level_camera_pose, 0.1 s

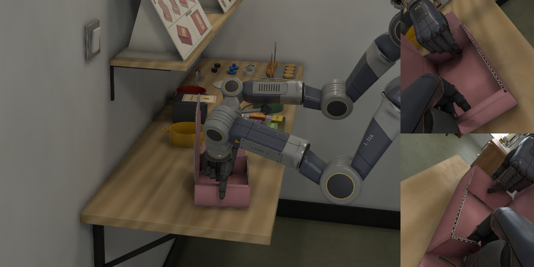R 101 782 1729, -6 99 -14, -10 -15 -98, 0, tips 11 46 122, 17 54 125, 6 45 63, -8 29 73, -19 33 69. L 72 748 1533, -1 100 -7, -2 -7 -100, 20, tips 15 -23 125, 15 -71 125, 6 -43 75, -10 -40 66, -22 -39 60. Base. Camera 799, 1 36 93, 100 -2 0
R525695682494599486490485402000t500500500i500500500m500500500r500500500l500500500 L518687633499600493498493400020t500500500i500500500m500500500r500500500l500500500 B500500500

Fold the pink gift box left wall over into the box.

R526698682495599486490486401000t510535478i507463477l501500500 L518688634500600491498491400016t500499500i501508499r500500499
